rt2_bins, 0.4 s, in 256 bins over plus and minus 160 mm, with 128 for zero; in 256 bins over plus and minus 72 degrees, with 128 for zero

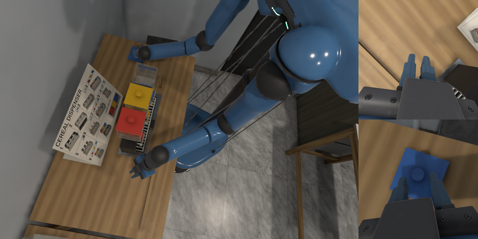R 454 -358 53, 16 -59 -79, -97 -25 0, 42. L 468 384 143, 46 20 -87, 40 -92 0, 14. Base. Camera 450 506 1179, -19 -35 -92, -98 6 18

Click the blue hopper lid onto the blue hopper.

0 131 116 112 128 128 128 141 128 128 128 128 128 128 218 128 128 128
